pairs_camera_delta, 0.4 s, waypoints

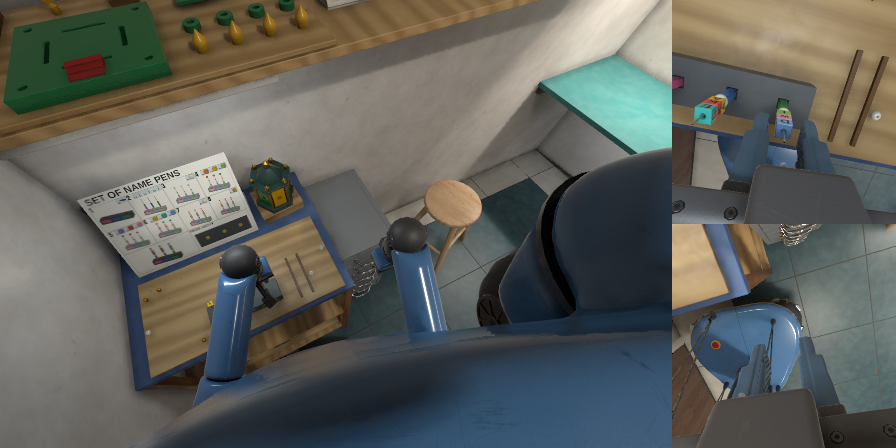R 134 116 773, -3 42 91, 94 -30 18, 28. L -218 160 801, -9 36 93, 88 -41 24, 28. Base. Camera 927, 0 -50 -87

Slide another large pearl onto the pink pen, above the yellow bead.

L: position x=-8 y=-17 z=+10 rotation rx=+0.0 ry=+0.2 rz=+0.4 | base forward=+0 left=+0 turn_left=+0.0
